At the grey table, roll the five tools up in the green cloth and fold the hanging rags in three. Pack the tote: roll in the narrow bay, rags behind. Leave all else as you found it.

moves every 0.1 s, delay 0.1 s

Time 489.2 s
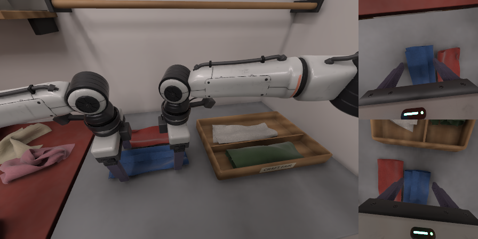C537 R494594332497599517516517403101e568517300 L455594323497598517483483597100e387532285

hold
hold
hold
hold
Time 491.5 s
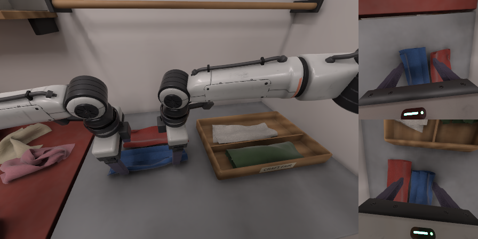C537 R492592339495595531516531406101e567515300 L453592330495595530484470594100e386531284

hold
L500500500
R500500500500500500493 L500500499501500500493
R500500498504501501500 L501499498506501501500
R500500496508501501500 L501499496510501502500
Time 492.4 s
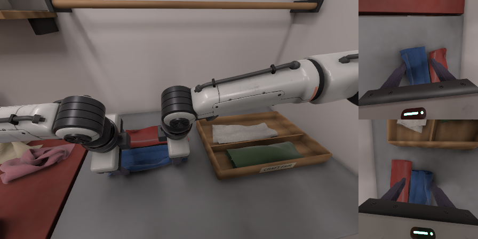C537 R493593337493588547514547413087e570513299 L454592327492588547487452587081e385532283

R501504495509500501500 L501504495509500501493
R500503496508500501493e497496499 L501503497508500501500
R500503497504500501500 L501502498505500501493
R500502499501500500493
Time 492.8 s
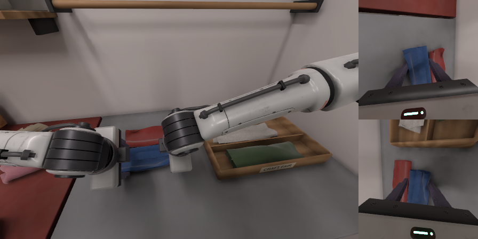C536 R493593335491582557513558419073e569512299 L454593326491581558487442580073e385534284

L500501501499500500493
R500501501500500500493
L500500500500500500493
R500500501500500500493 L500500500
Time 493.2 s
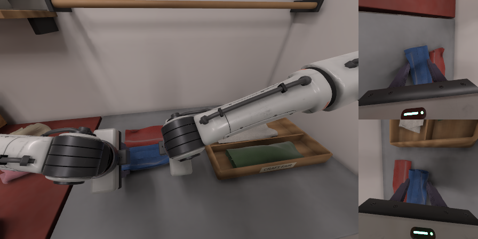C537 R493594334491581558513558420059e569512299 L454594325491581558487441580052e385534284

L500500500500500500497
hold
hold
hold
R500502496499500500496 L500503497499500500496
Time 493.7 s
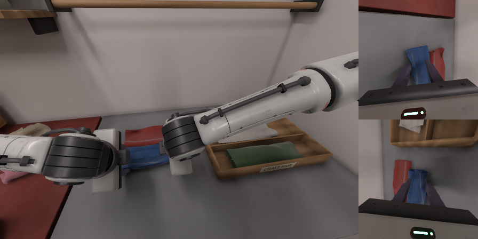C537 R493594335491581558513558420052e569512299 L454594325491581558487441580050e385534284

R501505493 L501506495498499500500
R501505493498499500496 L501506494498499500496
R501505495 L501505495498500499500
R501504495498500500496 L501504495497500499496
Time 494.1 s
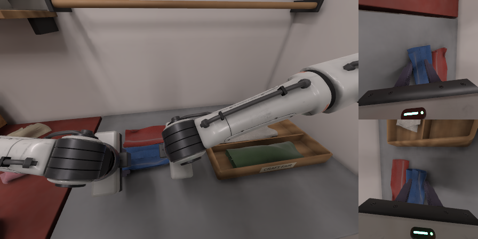C537 R493595332491582556514557419044e569512299 L454595323490582556487443581041e386535284

R501505494497500500500 L501506494
R501505494497500500496 L501506494498500500496
R501506493 L501507492
R501506493499500500496 L501506492498501500496
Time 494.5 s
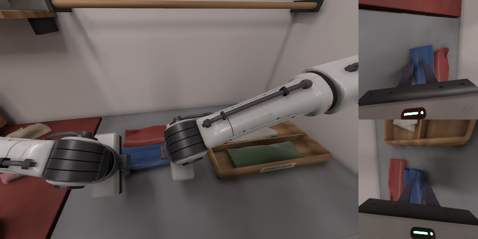C537 R494596331491583554513555418034e570513299 L454596322491583555486444582031e386535284

R501507493 L502507491
R501506494498500499496 L501506494498500500496
R501506494498500499500
R500504496498500500496 L501505496498500500496
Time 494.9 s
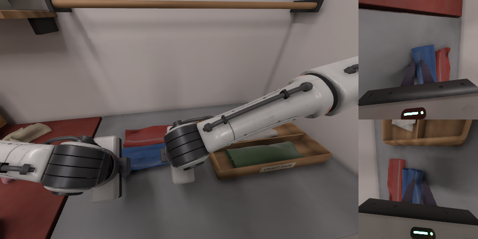C537 R494597330491583555514556418024e569513299 L455597321491583555486444582020e386536285

hold
R500503498499500500496 L500503498498501500496
hold
R500502500499500500496 L500502500499500500497
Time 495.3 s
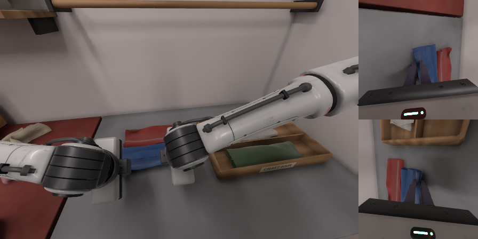C537 R494597329491583554513555418015e569513299 L455598320491584554486445582011e386536284

hold
R500500501500500500497 L500500501500500500497
hold
R500500500500500500497 L500501500
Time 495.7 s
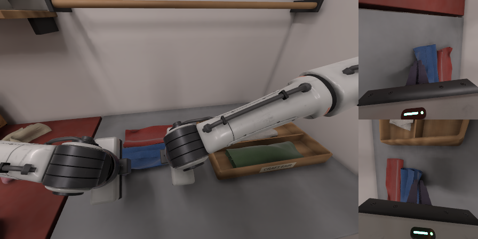C537 R494598329491584554514554417006e569513299 L455598320491584554486445583003e386536285

hold
hold
L499501500500500500506
hold
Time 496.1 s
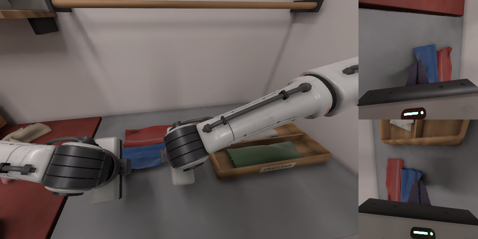C537 R494598329491584554513555417004e569513299 L455598320491584554487445583003e386536285

R500501500500500500506 L500501500
hold
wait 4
R500496500499500500500 L500497501499500500500
R500492500498500499500 L499492501498500500500e500491499
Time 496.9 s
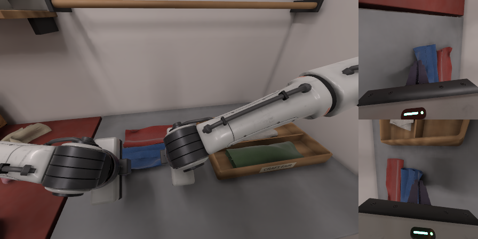C537 R494598329491584554514555417004e570513299 L455598320491584554487445583003e386536285

R500487501497500499500 L499487502497500499500
R500484502496500499500 L499484503496500499500
R500483503495500499500 L499483504495500499500
R499483503495500499500 L499483505495500499500
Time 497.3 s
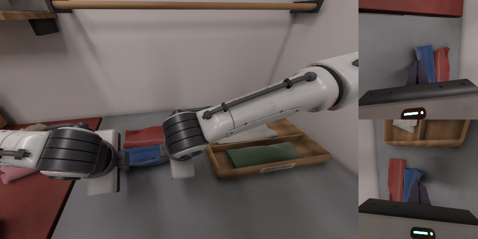C537 R494593329492586550514551415004e571511298 L455593321492586550486449585003e385533284

R499484504495500500500 L499484505495500499500
R499484505495500500500 L499484505495500499500
R500484505494500499500 L499484506495500499500
R499484505494500498500 L498485506494500499500
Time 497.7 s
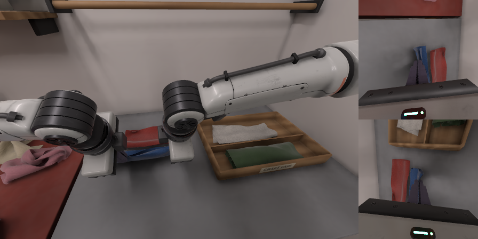C537 R493585331493590542515543411004e572508297 L454585323494590542485457589003e384528282

R499485505494500499500 L498485507494500499500
R499485505494500499500 L499485507494500498500
R500485506494501499500 L499484507494500497500
R499484505494500499500 L499484507495501497500
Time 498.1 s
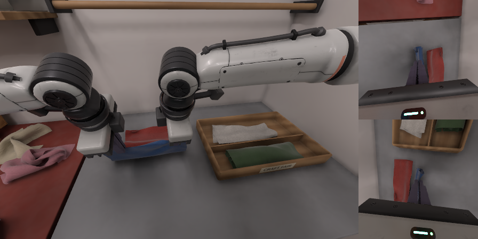C537 R493578333494594533515534407004e570507297 L454578326496594533484466593003e385526282

R500484505495500499500e494494498 L499484506495501498500
R500484504496500499500 L500484505496500498500
R501485503497500499500 L501485504497500498500
R501487503498500500500 L501487504498500499500
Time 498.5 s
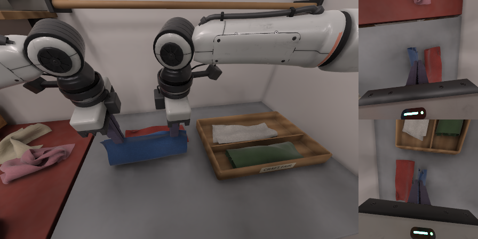C537 R493572335496596527516527405004e568505296 L453572328500596527484473595003e386524283

R501490502498500500500 L501490503
R501493502 L500493502499500500500
R500496501 L500496501
hold
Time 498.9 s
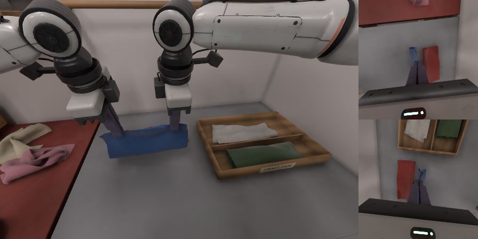C537 R494567336496597524516524404004e567504296 L454567330501597525484476596003e387522283

hold
hold
hold
hold
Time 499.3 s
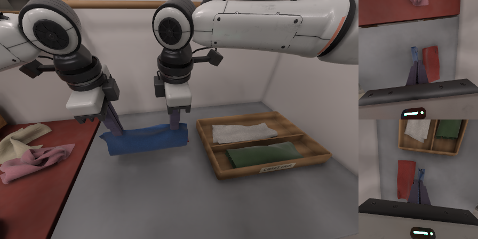C537 R493567336496597524516524404004e567504296 L454567330501597525484476596003e387522284

hold
hold
hold
hold
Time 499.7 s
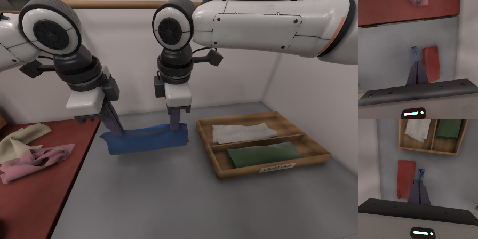C537 R493567336496597524516524404004e567504296 L454567330501597525484476596003e387522284

hold
hold
hold
hold
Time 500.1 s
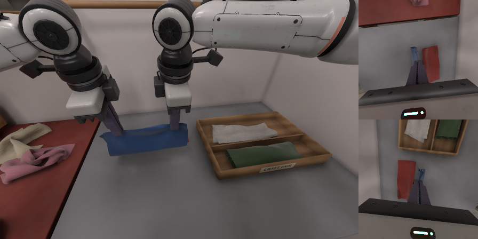C537 R493567336496597524516524404004e567504296 L454567330501597525484476596003e387522284

hold
hold
hold
hold
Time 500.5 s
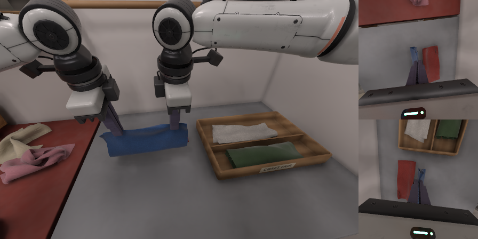C537 R493567336496597524516524404004e567504296 L454567330501597525484476596003e387522284

hold
hold
hold
hold
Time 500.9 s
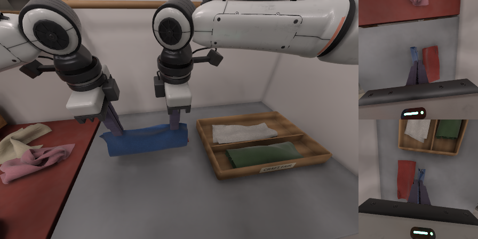C537 R493567336496597524516524404004e567504296 L454567330501597525484476596003e387522284

R506497503 L506497503500500499500e503495501
R513494506 L512494506501501498500
R520490509501500500500 L519490509
R524488511502500500500 L523488511502501498500
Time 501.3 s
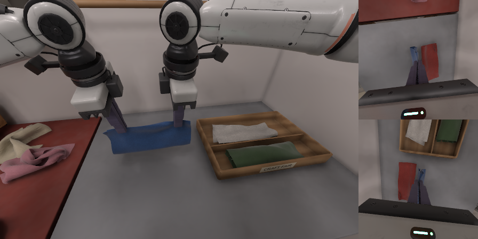C537 R497565338496597524516524404004e569504295 L457565331503597525484475596003e389520284

R526490512502500500500e519496494 L526489512502501498500
R527492513e519497494 L527492513503501497500
R527495513502501500500 L527495513503500497500
R528498513 L527498513502500497500
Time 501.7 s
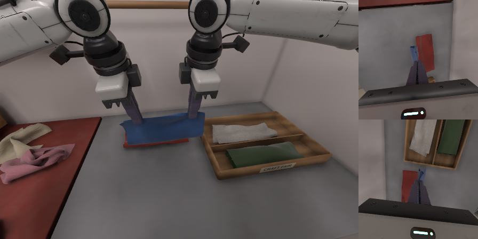C537 R509561343495596527516527405004e578503293 L469561337506596528485473595003e397518290

R528500513502500499500 L528499513502501498500
R528500513502500499500 L528499514503501498500
R527499513 L527499514503501497500
R527499514502500499500 L527500513502501497500
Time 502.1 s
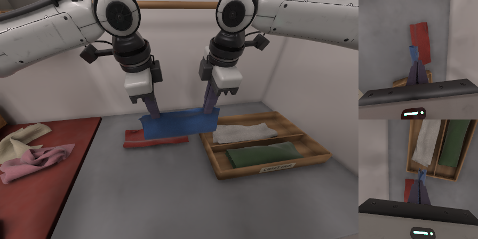C537 R521560349496595530516530406004e586506291 L481560343509594531485470594003e406517295

R527499514e514501493 L528500513502501497500
R528500513502501499500 L528499514503501498500
R528499513502501499500 L527499513503501498500e523497506
R527500514502500499500 L527500513502501498500e521497504
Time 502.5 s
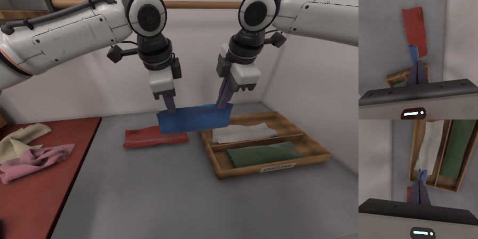C537 R533560355497595532515532406004e593507288 L493560349513593534485468594003e416517298

R527499514502500499500 L527499514502501497500
R527499513502501499500 L527499514503501497500
R528499513502501499500 L528500513503501497500
R528500514503501499500 L528500513503501498500
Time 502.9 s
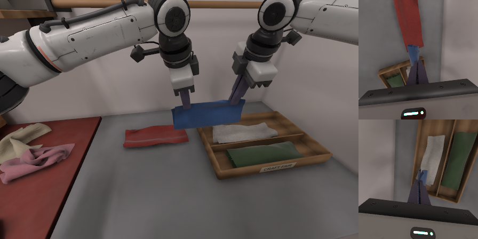C537 R545559361499594535515534407004e598509286 L505559355517591537485466593003e426517300

R527500514e511503493 L528500513503501498500
R528500513502500499500e509501494 L527500513503501498500
R527501513503500499500 L527501513503501497500
R527503513503501499500 L527502513503501497500
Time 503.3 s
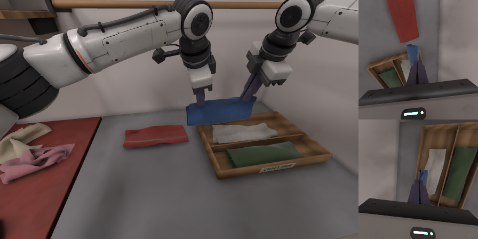C537 R557560367500593538515537409004e603511284 L518560360520590540485463592003e437518301

R527505512503501499500 L528504513504501498500
R527505512503501499500 L527505512504501498500
R525505511503500499500 L525505511503501498500
R521505510503500499500 L521505510503501498500
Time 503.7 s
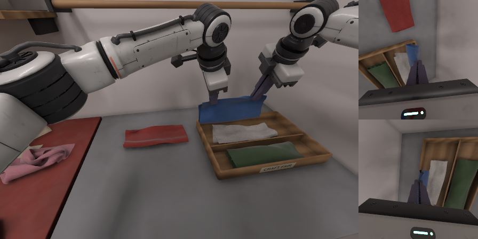C537 R569562372501591542514541410004e607514282 L529562366524587543486459590003e448520301

R516504508 L516504507503501498500
R512504505502501500500 L511503506
R506507504 L507507504
R503512503 L504512502501500500500
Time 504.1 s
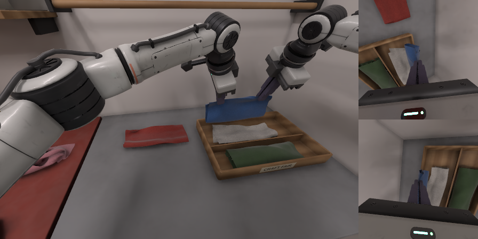C537 R576564376502589545514544411004e609516280 L536564369526585545486457589003e455522300

R502514502e502502499 L502514502e499502500
R502514502501500500500 L501513502501500500500e499503501
R502513502 L502513502
R502513502 L502513502501500500500
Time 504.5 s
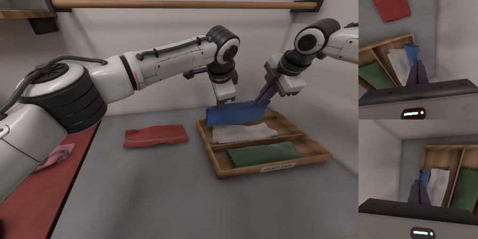C537 R577570377502589546514545412004e610518280 L537570370526585547486456588003e456523300

R501508501 L501508502
hold
R500500500
hold
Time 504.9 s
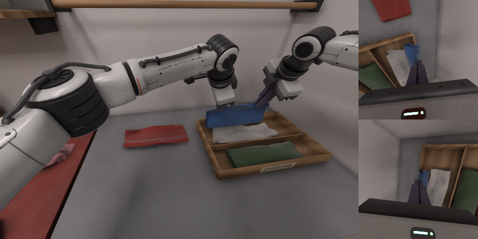C537 R577573377502589546514545412004e611519280 L537572371526584547486455588003e456525300

L500500500
R500503501501499500500 L500503500
R501507502 L501507500
R503507497 L503507496501499500500
R504503490 L504504491
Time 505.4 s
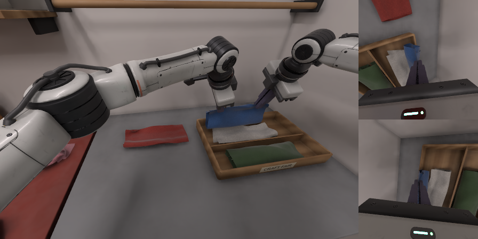C537 R577575377501589546515545412004e612520279 L538574370526584547486455588003e456526301

R505500487 L504501488500499501500
R504500488 L504500488499499502500
R504502489 L504501488
R503503489 L503503489
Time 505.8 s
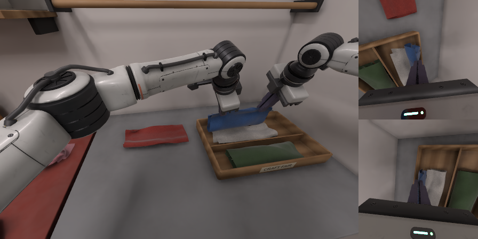C537 R579575373501589547515546412004e615521276 L539575366524584548485454588003e456526300

R502502493 L501502493
hold
hold
hold
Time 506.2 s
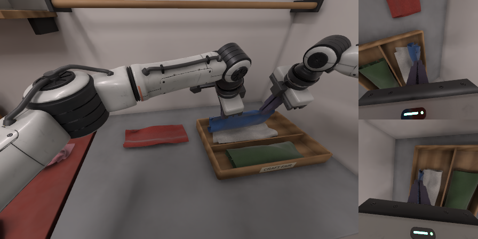C537 R580576370501589546515546412004e617522274 L540576363523585548485455588003e456526301

hold
R500502498 L501502498500500501500
R501503495501500500500 L501503496501500502500
R502505493502501500500 L502505494502500502500
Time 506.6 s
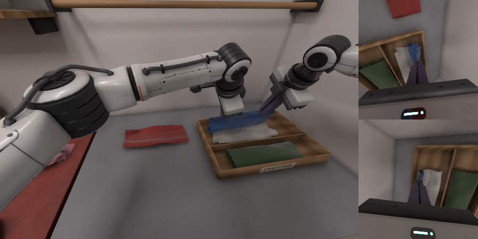C537 R580576369501589546515546412004e617522274 L540576363523585548485455588003e456526300

R502507492 L502506492502500502500
R502508492501500500500 L502508492501499502500
R502508492502500500500 L502508492501499502500
R502507492502501500500 L502508492501499502500
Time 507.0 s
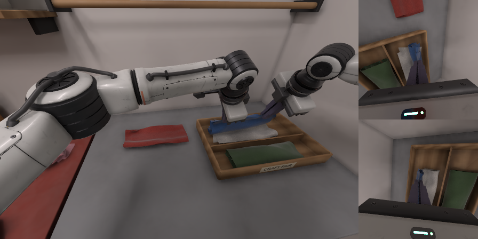C537 R581579366502588548514548413004e620523270 L541579360520584550486452587003e457526300

R501507492 L501508492501499502500e501499499
R502508492501500499500 L501508492502499501500e501499500
R502509492502500499500 L502508492502500501500e502500500
R502509492502501500500 L501509493501500502500
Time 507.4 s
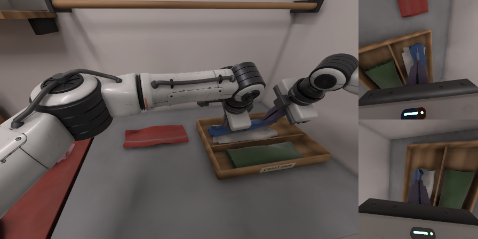C537 R582582362503586550514550414004e623525267 L542582356517584552486450585003e458527300

R501509493502501500500 L501508493501499502500
R501509493502500499500 L501509493501499502500
R501509493502500499500 L501509493501499502500
R501508494 L501508494501499501500
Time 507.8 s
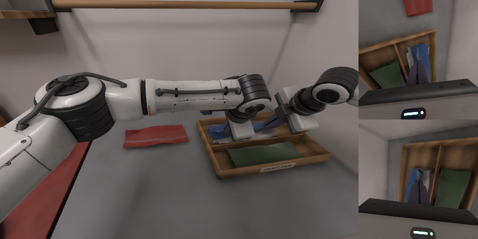C537 R582586359504585553514552416004e625527264 L542586353515583554487448584003e459527300

R501507495501500500500 L501507495501499501500
R500505496501500500500 L501506496501499501500
R500504497 L500504497501500501500
L500502498
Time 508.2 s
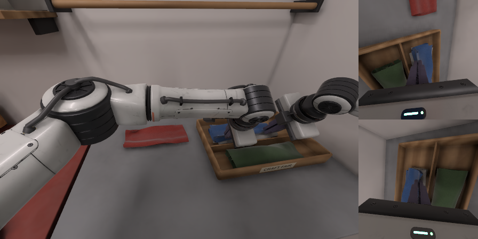C537 R582589357504584555514554417004e626529261 L543589351512582555486446583003e461529299

hold
hold
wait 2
R501500497501501499500 L501499498502500500500
R501501495502501499500 L501499496503499501500
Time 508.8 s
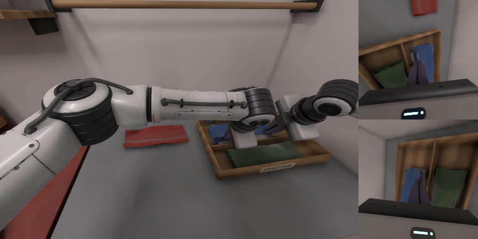C537 R583590357504584555514554417004e627529261 L543590350512582556487446583003e461529299

L501500495503499501500
L501500496503500500500
R500500500 L500500496503500500500
R500500500500500500512 L500500496503500501513
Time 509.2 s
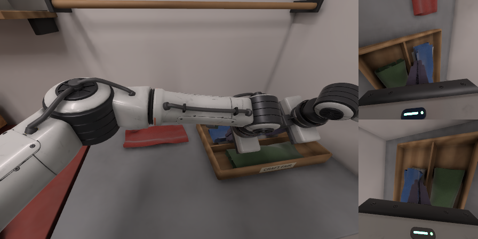C537 R583590355505583556513555418004e627530260 L543590348511579560487442580003e462528299

hold
hold
hold
Re500495499 L500500499
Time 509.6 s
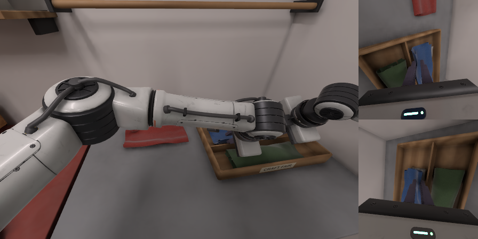C537 R583590355505583556513555418016e627530260 L544590347511578562487439579015e462528299

R500498502 L499499501
R499497504 L499498503
R500498503
R500499500 L500498501
